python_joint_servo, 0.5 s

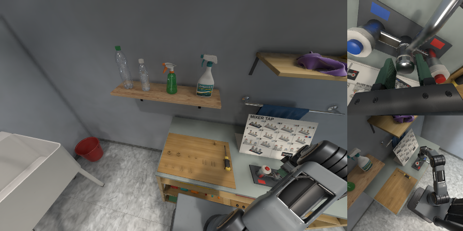R joints 46 51 82 0 46 95, 431 -385 113, 0 0 -100, -62 78 0, 41. Torso joints 554. Base. Camera 21 184 808, 72 16 -68, 21 -98 0
arm.servo_j([0.805, 0.892, 1.440, 0.003, 0.811, 1.660])
arm.gripper.move(0.041)
torso.move(0.554)
base.move(0.000, 0.000, 0.000)

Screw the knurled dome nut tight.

arm.servo_j([0.813, 0.783, 1.493, 0.002, 0.866, 1.297])
arm.gripper.move(0.081)
